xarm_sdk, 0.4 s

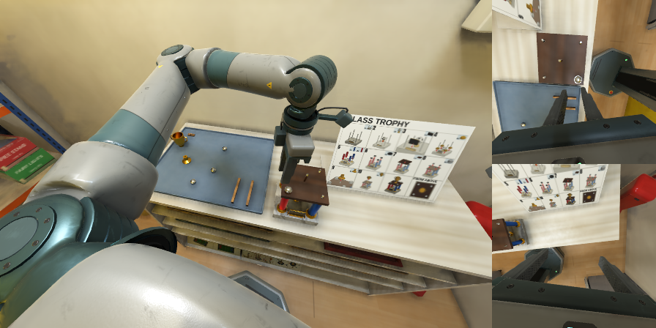R 527 -374 355, 0 0 -100, 0 -100 0, 128. L 437 73 225, 0 0 -100, -89 -46 0, 35. Head 28 49. Camera 124 33 605, 58 31 -75, 47 -88 0
right.set_servo_cartesian([526.9, -373.5, 354.7, -179.9, 0.1, 0.0])
right.set_gripper_position(850)
left.set_servo_cartesian([436.5, 72.9, 224.9, -179.9, -0.1, -62.8])
left.set_gripper_position(229)
head.move(27.8, 48.7)

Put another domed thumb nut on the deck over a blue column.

right.set_servo_cartesian([527.0, -372.2, 355.2, -180.0, 0.1, 0.0])
left.set_servo_cartesian([449.2, 173.8, 190.4, -179.9, -0.2, -18.8])
left.set_gripper_position(262)
